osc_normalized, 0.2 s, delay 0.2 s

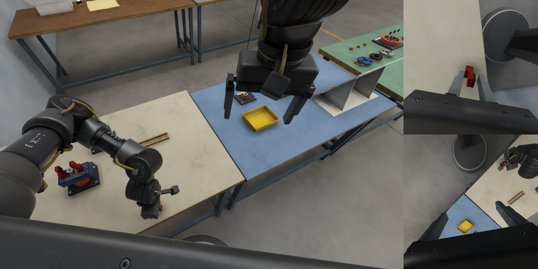R 379 -75 493, 0 0 -100, 0 100 0, 110. L 277 199 44, 0 0 -100, -99 -16 0, 32. Camera 123 9 758, 59 7 -81, 12 -99 0

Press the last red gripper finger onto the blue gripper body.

[0.000, 0.000, 0.000, 0.000, 0.000, 0.000, -1.00, 0.000, 0.000, 0.000, 0.000, 0.000, 0.000, 1.00]
